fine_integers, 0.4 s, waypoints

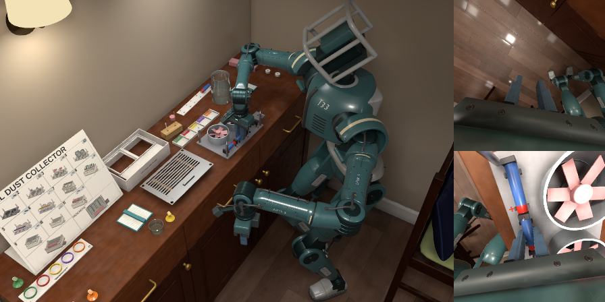R 350 -206 24, 0 0 -100, 63 -78 0, 17. L 481 355 107, 0 0 -100, -45 -89 0, 29. Base. Camera 705 1220 1359, -14 -70 -70, -97 23 -4
35013,-20552,2425,29614,10457,-2,1664,48094,35461,10715,30552,-7218,46,2870,0,0,0

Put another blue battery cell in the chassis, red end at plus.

35006,-20545,2111,29614,10456,6,0,48094,35460,10720,30552,-7218,47,2870,6,18,-4
